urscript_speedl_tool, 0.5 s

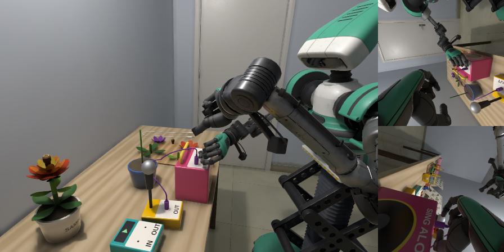R 36 369 687, -93 35 -13, 7 -17 -98, 15, tips 14 26 106, 19 69 107, 6 44 67, -10 40 58, -22 40 52. L 30 181 493, -68 61 41, -52 0 -85, 18, tips 17 -23 107, 17 -70 108, 6 -44 74, -10 -40 66, -22 -39 59. Base. Camera 527, 0 33 94, 100 -1 0

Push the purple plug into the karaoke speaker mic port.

speedl(in_tool([-0.051, -0.072, -0.139, 0.00, 0.17, -0.12]), a=5) # right
rq_move(206) # right
set_thumb([0.002, 0.000, 0.000]) # right
set_index([-0.001, -0.003, 0.001]) # right
set_middle([0.000, 0.000, 0.009]) # right
set_ring([0.000, 0.000, 0.006]) # right
set_little([0.001, -0.001, 0.011]) # right
speedl(in_tool([0.000, 0.000, 0.000, 0.00, 0.00, 0.00]), a=5) # left
rq_move(206) # left
set_thumb([0.000, 0.000, 0.000]) # left
set_index([0.000, 0.000, 0.000]) # left
set_middle([0.000, 0.000, 0.000]) # left
set_ring([0.000, 0.000, 0.000]) # left
set_little([0.000, 0.000, 0.000]) # left
set_base([0.000, 0.000, 0.000])
